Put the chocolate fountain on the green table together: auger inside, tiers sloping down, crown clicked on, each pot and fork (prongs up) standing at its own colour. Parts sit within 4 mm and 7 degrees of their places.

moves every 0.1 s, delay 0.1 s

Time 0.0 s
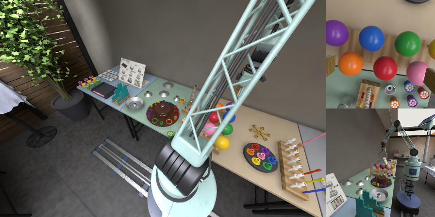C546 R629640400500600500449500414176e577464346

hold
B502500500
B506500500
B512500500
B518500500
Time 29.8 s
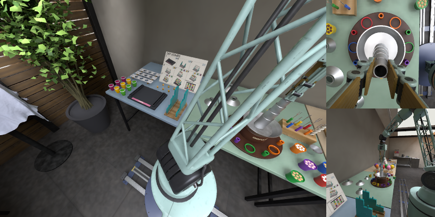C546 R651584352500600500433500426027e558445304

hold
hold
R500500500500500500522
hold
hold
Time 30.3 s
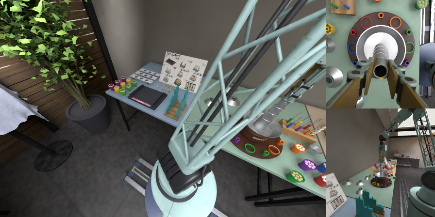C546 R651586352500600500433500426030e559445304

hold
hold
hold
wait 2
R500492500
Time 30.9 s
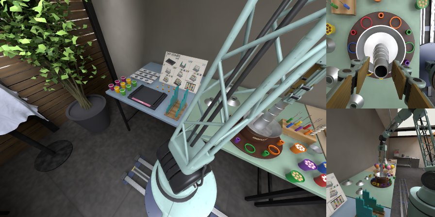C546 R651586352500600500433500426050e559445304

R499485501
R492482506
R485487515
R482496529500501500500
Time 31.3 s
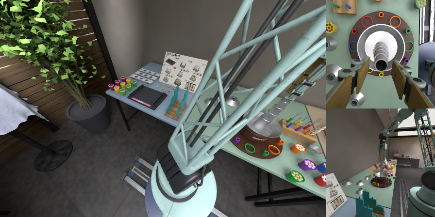C546 R648580355500600500433500426050e555444304

R484506541
R491516550
R498520552
R504524552501501500500
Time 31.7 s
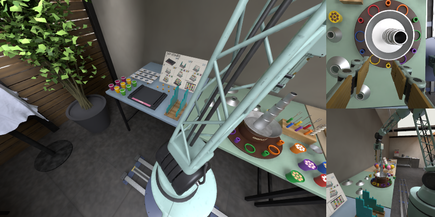C546 R644583371501600499432500426050e556445310

R508525550501501500507
R509526549
R511528550502500500513
R512528550
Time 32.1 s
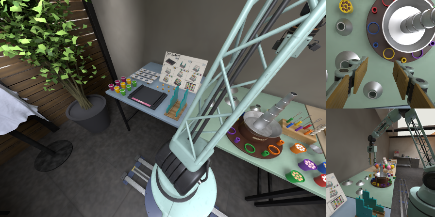C546 R647595394500600498432498427063e569454329

R513528549503500500506
R513528548
R513528548502501499505
R513528549502501499500
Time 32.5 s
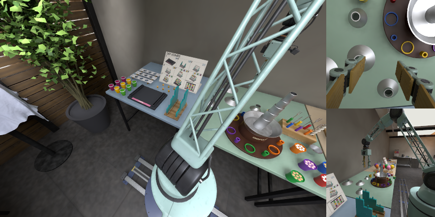C546 R652606415499600498431498427074e579464344

R513528549
R513529549
R513529548
R514529548
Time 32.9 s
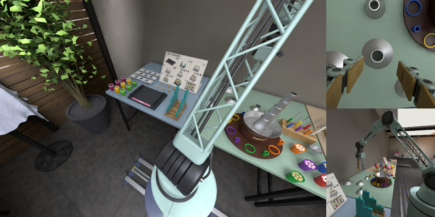C546 R656616432499600498431498428074e585474356

R514528548503501499500
R514529549
R513529548
R514530548
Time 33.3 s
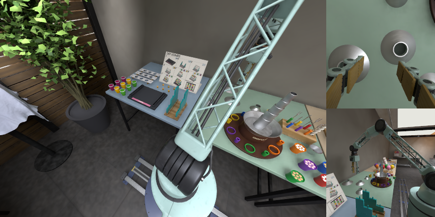C546 R662629455499600498430498428074e594493375

R514531547502501498500
R513532546
R512531542
R511529533
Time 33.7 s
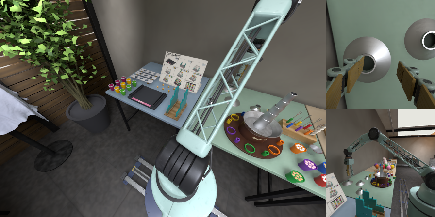C546 R666640472499600498430498429074e599508386

R508527524
R505521513
R503514505
hold
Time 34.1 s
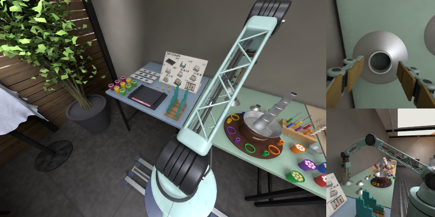C546 R669650480500600499429499429074e602522395

R501502500
hold
hold
R499505499
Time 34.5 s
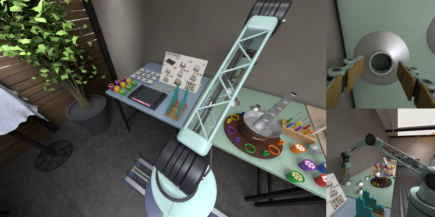C546 R669651480500600500430500429074e602521394

R499509499
R499514500
R500515500
R500512500
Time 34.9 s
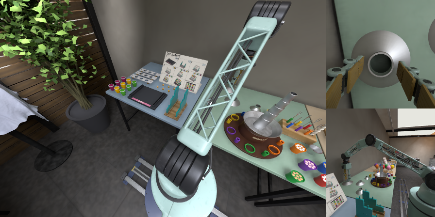C546 R669656480500600500430500429074e603523395

R500508500
hold
hold
hold
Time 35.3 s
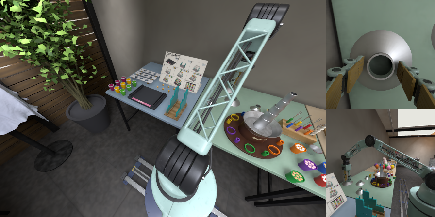C546 R669658480500600500430500429074e603523396

R500500500500500500474
hold
hold
hold
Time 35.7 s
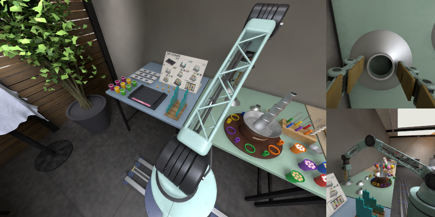C546 R669658480500600500430500429061e603523396

hold
hold
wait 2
R500491499
R500481496
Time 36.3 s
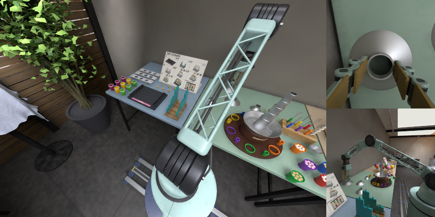C546 R669658480500600500430500429057e603523395

R498467486
R497459475500501501500
R495454466
R494455461
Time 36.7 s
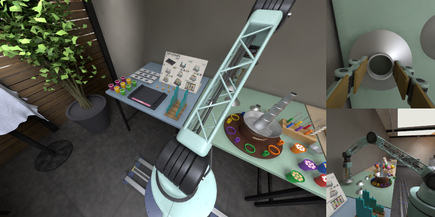C546 R668644473501600501429501430057e599508387

R494457459
R494458458498501501500
R494459458
R494460457
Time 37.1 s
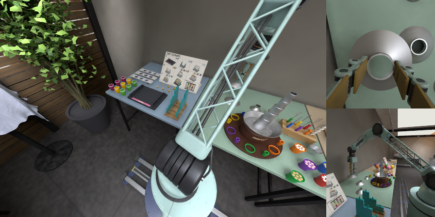C546 R665626456501600502428502430057e594490372

R495459456
R494459457
R494459457498501501500
R494460456
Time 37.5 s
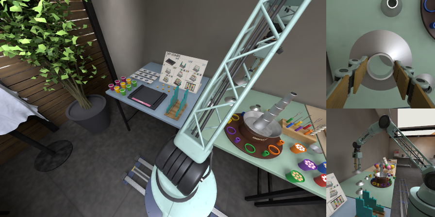C546 R663610438501600502428502430057e587475357

R494460456
R494460456
R494460457498501501500
R494460456
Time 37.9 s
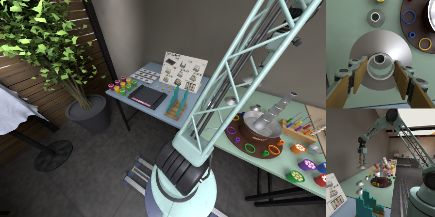C546 R660593420501600502428502431057e579463342

R494461455
R494461455
R494463455498501501500
R494463454
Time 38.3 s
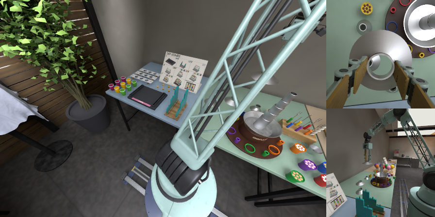C546 R658579404501600502427502431057e572456331

R494466452
R493469449
R493475447
R493482445498501501500
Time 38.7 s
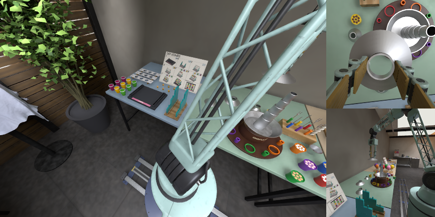C546 R655564382501600502427502432057e560447313

R493491444
R493498445
R494506454
R495510465
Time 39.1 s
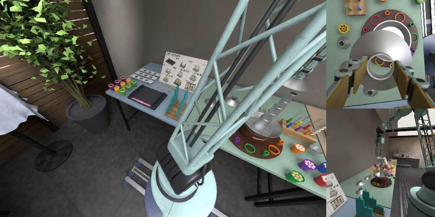C546 R652561359500600502426502432057e552443302

R498513480
R499511490
hold
R500502500
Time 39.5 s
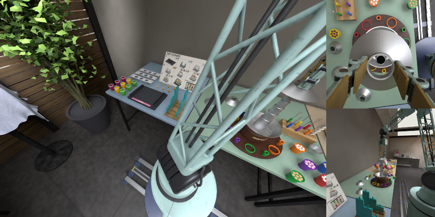C546 R651566352500600501426500433057e551443300

hold
hold
R500506500
R501515500500501500500
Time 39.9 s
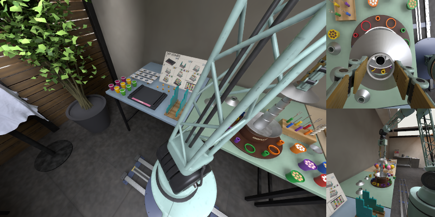C546 R651566352500600500426500432057e552443301

R501530500
R500542500
R500550500
R499551500
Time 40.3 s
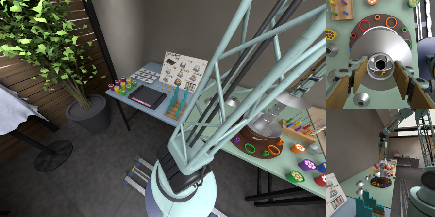C546 R651580352499600499426499433057e558445304

R499548500
R500544500
R500536500
R500527500
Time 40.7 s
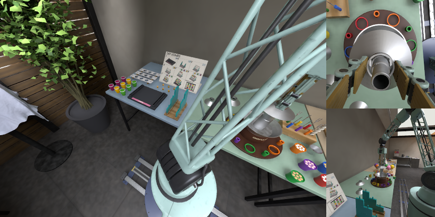C546 R651600352500600499426499433057e567448308

R499518500
R499514499
R500515499
R501519500
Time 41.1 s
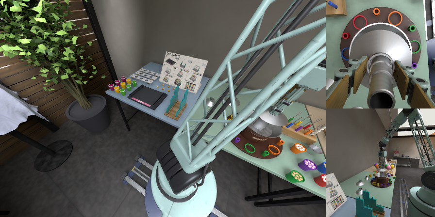C546 R651608352500600500426500433057e569449310

R500522501
R499522500
R500517500
R500511500
